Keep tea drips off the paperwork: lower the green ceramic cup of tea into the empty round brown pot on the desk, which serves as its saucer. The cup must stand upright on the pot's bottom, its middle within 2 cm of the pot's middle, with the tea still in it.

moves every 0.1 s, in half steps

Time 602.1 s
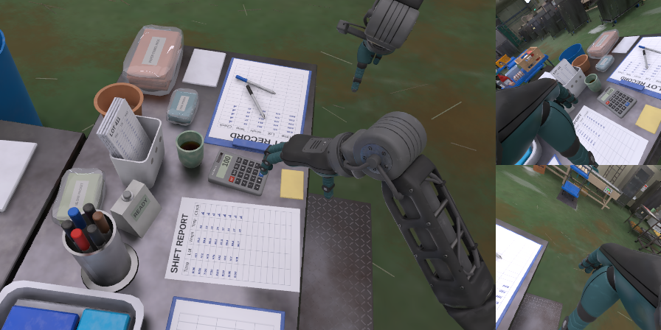C553 R578650436497600498536503593096t515488623i521606624m504606625r487607622e620561474 L535645355499600504584503446096t515512623i521394624m504394625r487393622e610646284

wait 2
Ri501500500r500489501
Ri502500500m501500500r500458494
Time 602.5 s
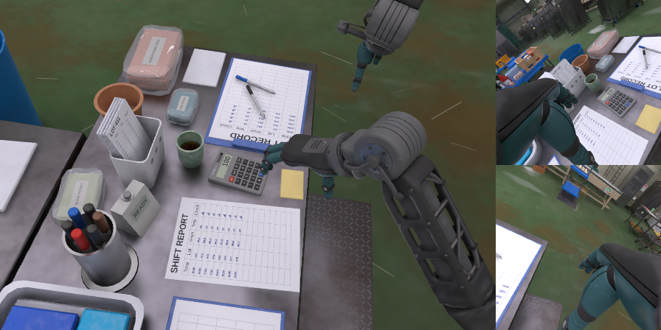C553 R578650436497600498536503593096t515488623i521606624m504606625r487604622e620561474 L535645355499600504584503446096t515512623i521394624m504394625r487393622e610646284

Ri502500500m502500500r502437467
Rm502500500r503449447
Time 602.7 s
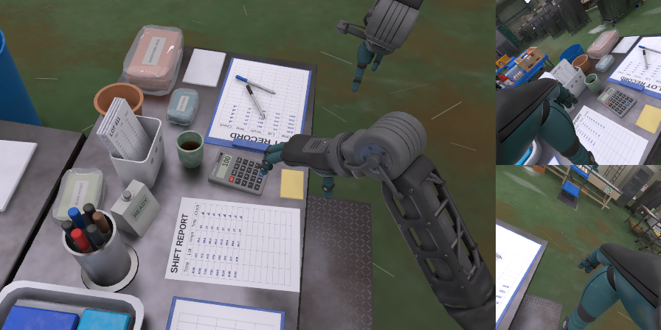C553 R578650436497600498536503593096t515488623i523605624m505606625r488563614e620561474 L535645355499600504584503446096t515512623i521394624m504394625r487393622e610646284

Rr502477457
Rr501496479
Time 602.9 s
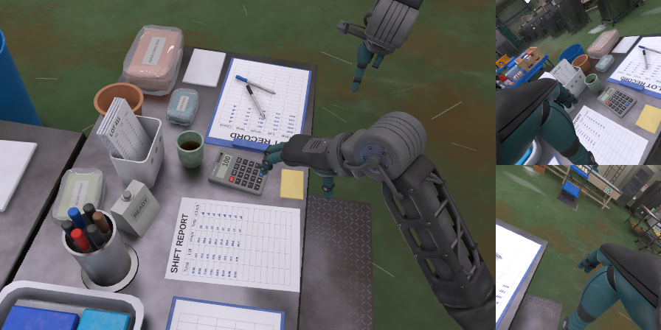C553 R578650436497600498536503593096t515488623i523606624m506606625r490540581e620561474 L535645355499600504584503446096t515512623i521394624m504394625r487393622e610646284

Rr500499493
Rr500500495
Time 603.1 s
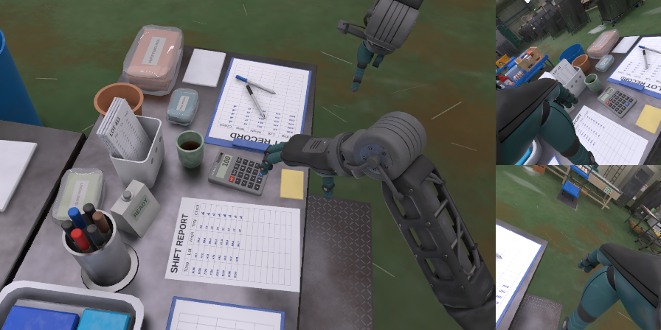C553 R578650436497600498536503593096t515488623i523606624m506606625r490540571e620561474 L535645355499600504584503446096t515512623i521394624m504394625r487393622e610646284

B504500504
Rr500501498 B515500515
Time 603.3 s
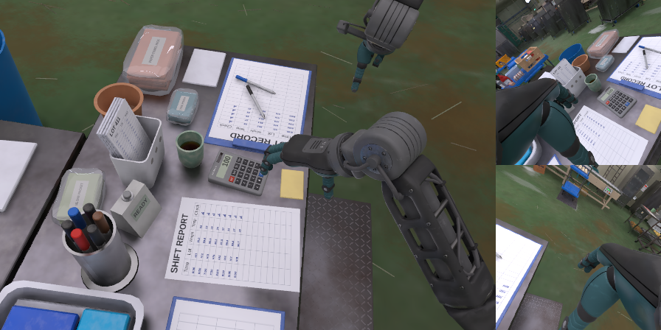C553 R578651436497600498536503593096t515488623i523606624m506606625r490540567e619561474 L535645355499600504584503446096t515512623i521394624m504394625r487393622e609646284

B529500530
B543499544
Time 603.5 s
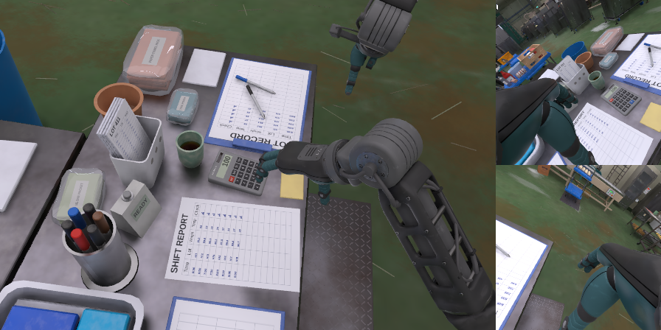C553 R571651433497600498533503594096t515488623i523606624m506606625r490540566e610561472 L531646350499600504586503449096t515512623i521394624m504394625r487393622e608646282

B554498554
B561495561
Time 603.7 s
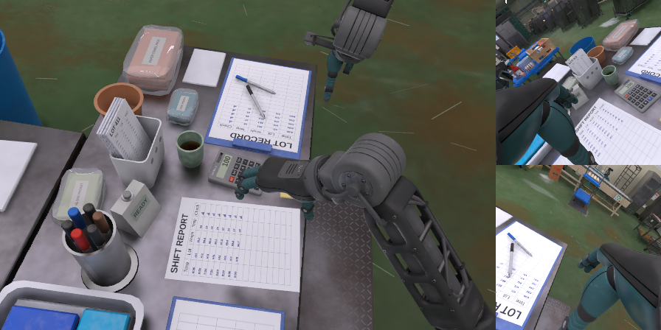C553 R556650426497600498525503597096t515488623i523606624m506606625r490540566e592561468 L522645340498600504590503456096t515512623i521394624m504394625r487393622e604646279

B563492563
B560490562
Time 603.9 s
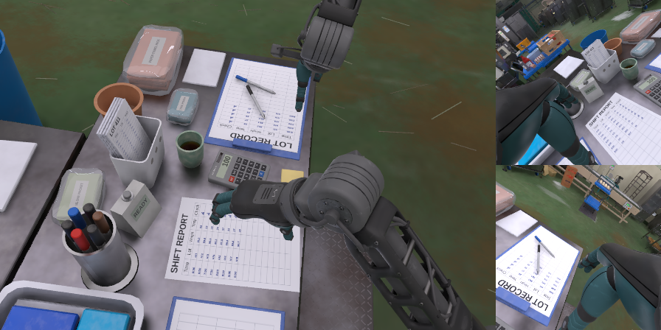C553 R538650417497600497517503599096t515488623i523606624m506606625r490540566e571561463 L512645329498600504593503464096t515512623i521394624m504394625r487393622e600646275

B554489555
B543489546
